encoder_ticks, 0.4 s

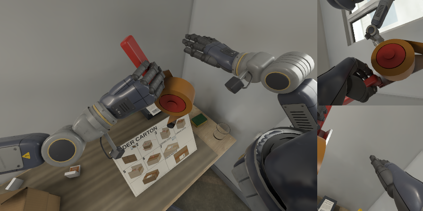R joints 97 67 -60 129 77 -56 10, 443 -299 551, 55 16 -82, 79 21 57, 28, tips 56 104 74, 26 140 101, 4 153 102, -18 145 98, -40 123 85. L joints 35 94 -100 128 -51 -34 73, 385 -121 607, 79 -61 -5, 51 71 -49, 16, tips 16 -31 124, 23 -61 125, 3 -62 124, -13 -62 122, -27 -61 109. Torso joints 783. Base. Head -20 50. Camera 108 -41 839, 60 -21 -77, -34 -94 -1
3147,2814,1368,3514,2924,1410,2166,28,56,104,74,26,140,101,4,153,102,-18,145,98,-40,123,85,2442,3117,914,3502,1469,1664,2876,16,16,-31,124,23,-61,125,3,-62,124,-13,-62,122,-27,-61,109,783,0,0,2048,1820,2617

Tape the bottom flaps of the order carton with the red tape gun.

3158,2806,1368,3507,2940,1412,2142,27,56,104,74,26,143,97,4,153,103,-18,145,98,-40,123,85,2423,3124,913,3497,1487,1651,2866,0,19,-73,102,20,-41,116,4,-52,120,-13,-58,120,-27,-57,108,783,-24,63,2150,1819,2617
